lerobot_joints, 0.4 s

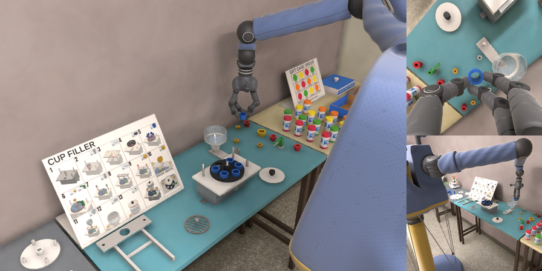R joints 106 50 -120 93 -71 10 88, 801 -427 205, -1 2 -100, 72 69 1, 7, tips 0 -19 176, 15 25 179, -15 -4 173. Torso joints 801. Base. Camera -128 696 961, 62 -59 -52, -69 -72 -1
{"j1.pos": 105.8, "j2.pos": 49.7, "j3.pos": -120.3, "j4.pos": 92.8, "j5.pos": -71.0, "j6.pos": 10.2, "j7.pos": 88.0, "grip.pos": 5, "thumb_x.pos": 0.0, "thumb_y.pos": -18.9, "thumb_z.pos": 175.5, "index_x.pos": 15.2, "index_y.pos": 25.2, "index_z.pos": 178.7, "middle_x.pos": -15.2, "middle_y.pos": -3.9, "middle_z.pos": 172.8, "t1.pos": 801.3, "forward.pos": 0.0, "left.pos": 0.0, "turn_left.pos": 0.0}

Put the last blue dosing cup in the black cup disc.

{"j1.pos": 105.9, "j2.pos": 46.5, "j3.pos": -118.8, "j4.pos": 101.0, "j5.pos": -70.6, "j6.pos": 9.5, "j7.pos": 88.4, "grip.pos": 0, "thumb_x.pos": 0.0, "thumb_y.pos": -6.6, "thumb_z.pos": 170.9, "index_x.pos": 15.2, "index_y.pos": 5.2, "index_z.pos": 171.6, "middle_x.pos": -15.2, "middle_y.pos": -5.0, "middle_z.pos": 172.2, "t1.pos": 800.7, "forward.pos": 0.0, "left.pos": 0.0, "turn_left.pos": 0.0}
